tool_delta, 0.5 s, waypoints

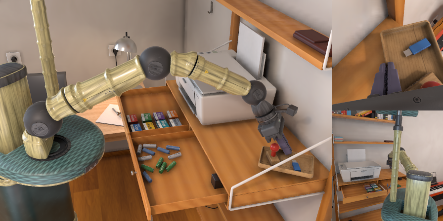R 388 692 946, 54 82 -19, -34 0 -94, 3. Camera 1798, 0 50 87, 100 0 0

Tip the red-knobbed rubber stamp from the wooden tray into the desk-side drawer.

R499500497500500500497
